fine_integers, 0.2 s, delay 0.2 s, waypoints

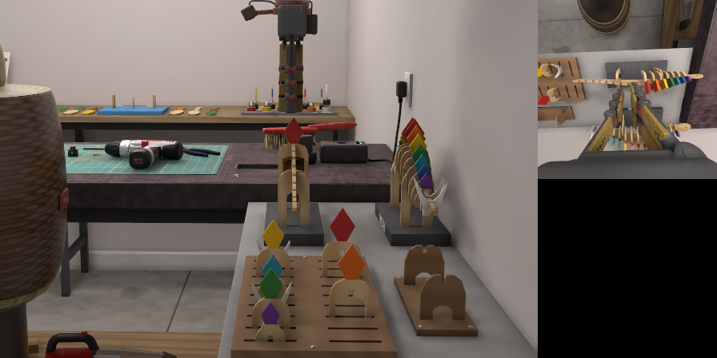R 592 186 238, 0 0 -100, 3 100 0, 13. Camera 527 -1311 382, 2 98 -19, 100 -2 0
59171,18559,23808,-453,-31366,-66,1303

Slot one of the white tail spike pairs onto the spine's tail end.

56974,5602,17808,-523,-31368,-10,1801
